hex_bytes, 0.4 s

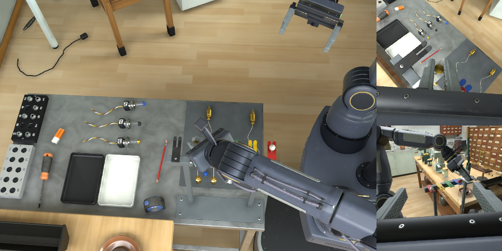R 260 821 667, -47 7 -88, -88 -5 47, 110. L -26 953 441, -42 72 55, 79 0 61, 14. Camera 1370, -4 89 46, 100 5 0

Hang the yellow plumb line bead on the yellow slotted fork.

8008008008008008000008138047F4800800800FFF
